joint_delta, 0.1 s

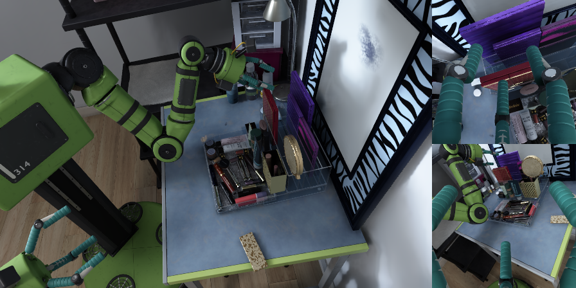R joints 23 29 -6 127 -79 67 -39, 412 -42 1132, 16 98 -7, 98 -15 14, 102. L joints 33 5 49 133 -7 -104 172, 414 535 1041, 63 52 -58, 73 -65 20, 56. Torso joints 722. Camera 772 -22 1619, -46 41 -78, 78 61 -14

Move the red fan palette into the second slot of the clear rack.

R499500500500500500499500 L580473494464359466517500
